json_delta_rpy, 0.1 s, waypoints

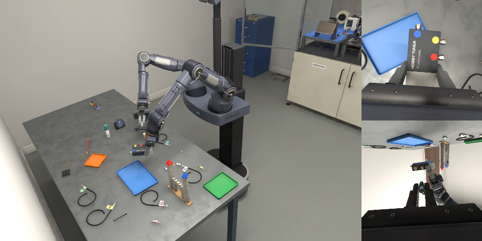R 564 0 157, 43 90 -9, -90 43 -2, 12. L 643 231 136, 30 -24 -92, -43 -90 9, 60. Base. Camera 1006 1360 1070, -39 -74 -55, -86 51 -8

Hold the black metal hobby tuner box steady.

{"right": {"position": {"x": 20.5, "y": 42.4, "z": -4.4}, "rotation": {"roll": 0.2, "pitch": 0.3, "yaw": -0.2}, "grip": 0.00}, "left": {"position": {"x": -0.3, "y": -0.4, "z": -0.1}, "rotation": {"roll": 0.0, "pitch": -0.1, "yaw": 0.1}, "grip": 0.45}, "base": {"forward": -0.6, "left": -0.3, "turn_left": 0.0}}
